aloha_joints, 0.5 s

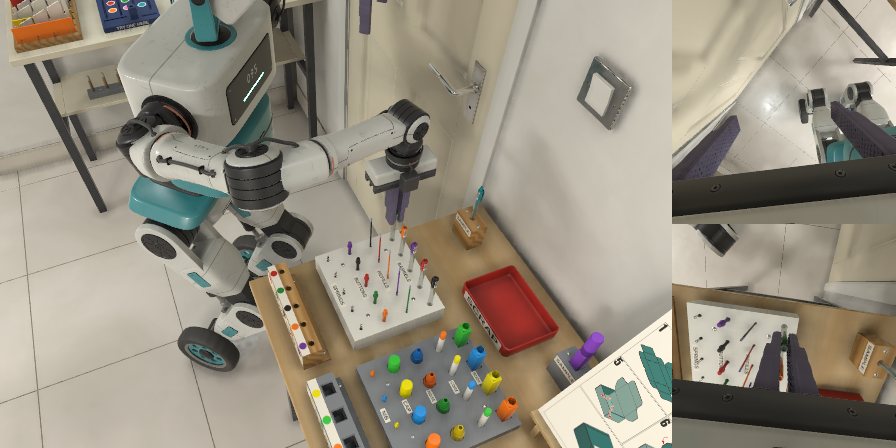R joints 113 22 -111 87 -67 80 -72, 493 -97 80, 0 0 -100, 76 65 0, 9. L joints -8 125 43 110 -45 103 -139, 316 307 285, 0 0 -100, 0 -100 0, 128. Torso joints 271. Base. Camera 618 -839 988, -20 59 -78, 95 33 0
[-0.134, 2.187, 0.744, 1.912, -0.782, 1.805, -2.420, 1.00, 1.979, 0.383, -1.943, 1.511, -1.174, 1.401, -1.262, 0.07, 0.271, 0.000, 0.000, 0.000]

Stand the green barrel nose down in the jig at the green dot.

[-0.134, 2.187, 0.744, 1.912, -0.782, 1.805, -2.420, 1.00, 2.085, 0.368, -1.930, 1.452, -1.074, 1.488, -1.102, 0.00, 0.271, 0.000, 0.000, 0.000]
